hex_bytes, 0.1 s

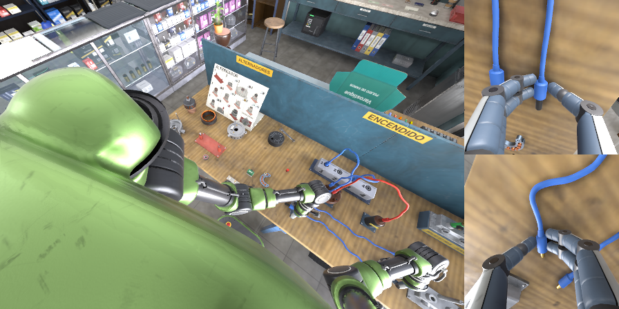R 692 870 -125, 4 100 1, -14 0 99, 13, tips 0 -16 146, 12 15 147, -12 14 147. L 329 868 147, 5 99 15, -52 15 -84, 17, tips 0 17 145, 12 -16 146, -12 -18 146. Base. Camera 887, 0 88 48, 100 0 0

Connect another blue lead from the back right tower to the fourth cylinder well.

800800800800800800E7F8008008008007F0801800800800800800800800800800E308007F07FE8007D780E800800800800800800
